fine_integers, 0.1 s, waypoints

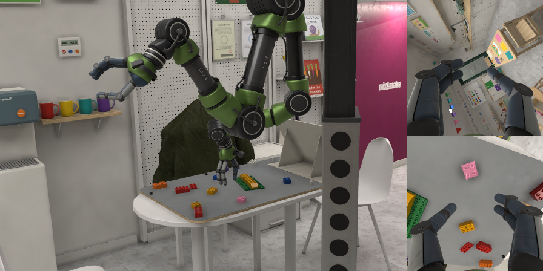R 336 -211 835, -3 7 -100, 36 93 5, 69, tips 0 -44 145, 12 42 147, -12 42 146. L 491 550 1322, 91 28 -29, -39 38 -84, 43, tips 0 30 145, 12 -29 146, -12 -29 146. Base. Camera -111 1639 1422, 28 -94 -20, -96 -28 -4
33568,-21069,83530,-5711,-30436,-985,6862,0,-4352,14531,1152,4216,14659,-1151,4224,14634,49075,55046,132195,-12041,14735,-5305,4277,0,3049,14535,1151,-2938,14628,-1152,-2938,14628,0,0,0

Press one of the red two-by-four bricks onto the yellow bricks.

38077,-11443,83530,-172,-31118,-613,6896,0,-4378,14531,1151,4252,14660,-1151,4262,14614,49048,55086,132249,-12089,14812,-5224,4307,0,3025,14555,1152,-2973,14634,-1151,-2973,14634,-16,-24,1
